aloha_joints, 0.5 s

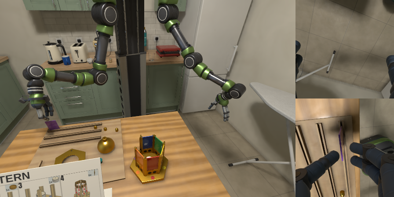R joints 69 13 105 28 -94 133, 290 -645 984, -8 2 -100, -96 25 9, 16, tips 0 -17 145, 12 16 146, -12 16 147. L joints 18 37 40 -13 -116 -19, 568 399 839, 0 0 -100, -100 0 0, 126, tips 0 75 145, 12 -74 147, -12 -74 147. Torso joints 707. Base. Camera 1056 -428 1484, -75 38 -54, 45 89 1
[0.310, 0.653, 0.700, -0.220, -2.017, -0.337, 1.00, 0.000, 0.075, 0.145, 0.012, -0.074, 0.147, -0.012, -0.074, 0.147, 1.206, 0.220, 1.825, 0.492, -1.648, 2.328, 0.13, 0.000, -0.017, 0.145, 0.012, 0.016, 0.146, -0.012, 0.016, 0.147, 0.707, 0.000, 0.000, 0.000]

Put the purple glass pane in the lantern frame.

[0.310, 0.652, 0.702, -0.221, -2.018, -0.338, 1.00, 0.000, 0.075, 0.145, 0.012, -0.074, 0.147, -0.012, -0.074, 0.147, 1.175, 0.217, 1.699, 0.436, -1.563, 2.297, 0.13, 0.000, -0.016, 0.145, 0.012, 0.016, 0.147, -0.012, 0.016, 0.147, 0.707, 0.000, 0.000, 0.000]
